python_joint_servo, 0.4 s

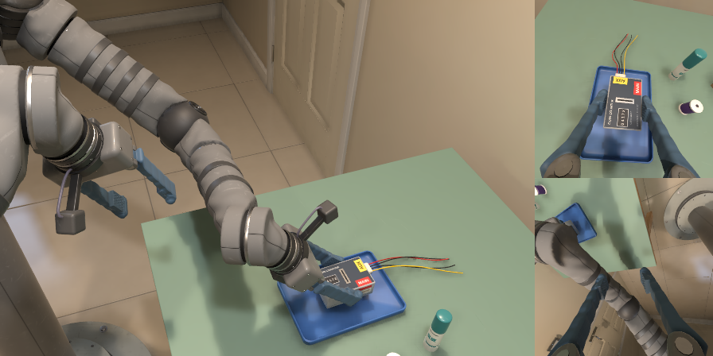R joints 85 25 -71 118 117 -98 -1, 421 54 273, 9 43 -90, -82 -48 -32, 61. L joints 50 13 -52 76 43 -121 -58, 701 195 60, 49 47 -73, 69 -73 0, 59. Camera 793 -335 807, -30 66 -69, 91 42 1
right.servo_j([1.479, 0.444, -1.231, 2.068, 2.049, -1.715, -0.018])
right.gripper.move(0.061)
left.servo_j([0.875, 0.221, -0.909, 1.331, 0.754, -2.111, -1.007])
left.gripper.move(0.059)

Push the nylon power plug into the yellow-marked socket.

left.servo_j([0.862, 0.225, -0.944, 1.294, 0.717, -2.031, -1.015])
left.gripper.move(0.049)
